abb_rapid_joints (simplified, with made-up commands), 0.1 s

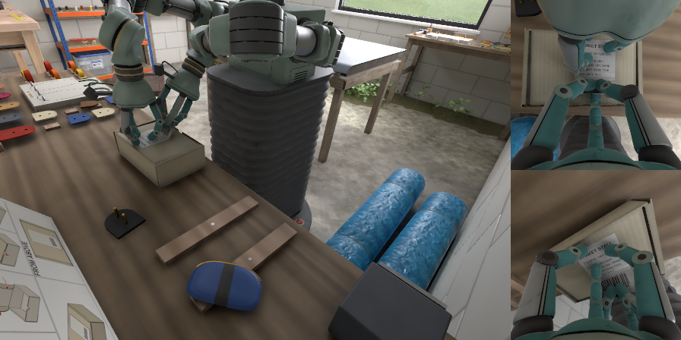R joints 108 2 -113 76 -93 87 10, 535 32 885, 3 0 -100, -85 -53 -3, 30, tips 0 -23 146, 20 12 146, -19 12 146. L joints 103 16 -103 131 -157 109 27, 461 27 898, 61 -3 -80, 44 -82 36, 1, tips 0 7 147, 7 -4 147, -8 -6 146. Torso joints 262. Base. Camera 768 664 1242, -59 -55 -59, -71 70 6
T_ROB_R: MoveAbsJ [108.0,2.4,-113.3,76.1,-93.4,86.8,9.5], v10, fine, tool0;
T_ROB_R: g_MoveTo 29.7;
T_ROB_R: Set_thumb [0.0,-22.8,146.5];
T_ROB_R: Set_index [20.3,11.9,146.1];
T_ROB_R: Set_middle [-19.2,11.5,146.0];
T_ROB_L: MoveAbsJ [102.8,16.5,-103.4,131.3,-156.8,109.2,26.9], v10, fine, tool0;
T_ROB_L: g_MoveTo 0.6;
T_ROB_L: Set_thumb [0.0,7.1,146.6];
T_ROB_L: Set_index [7.1,-3.7,146.5];
T_ROB_L: Set_middle [-8.1,-5.6,146.4];
Set_torso [261.7];
Set_base [0.0,0.0,0.0];

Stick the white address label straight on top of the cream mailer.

T_ROB_R: MoveAbsJ [107.2,2.2,-113.7,75.8,-93.4,86.5,9.4], v50, fine, tool0;
T_ROB_R: g_MoveTo 31.3;
T_ROB_R: Set_thumb [0.0,-23.0,147.0];
T_ROB_R: Set_index [20.2,11.7,146.7];
T_ROB_R: Set_middle [-21.1,11.5,147.0];
T_ROB_L: MoveAbsJ [102.8,16.5,-103.3,131.2,-156.7,109.1,26.8], v10, fine, tool0;
T_ROB_L: g_MoveTo 5.8;
T_ROB_L: Set_thumb [0.0,10.1,145.6];
T_ROB_L: Set_index [10.1,-5.7,145.5];
T_ROB_L: Set_middle [-11.1,-7.6,145.4];
Set_base [0.2,0.1,0.0];
